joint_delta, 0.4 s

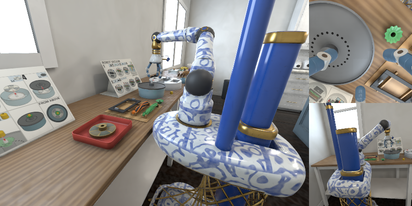R joints -88 -54 -98 86 -53 86 -104, 403 -360 181, 0 -1 -100, -7 100 -1, 77, tips 0 -47 146, 40 23 147, -40 23 146. Torso joints 539. Base. Camera 12 592 360, 35 -86 -36, -92 -39 4

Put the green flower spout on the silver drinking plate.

R633532570712517429528501t500500500i500500500m500500500 B500500500
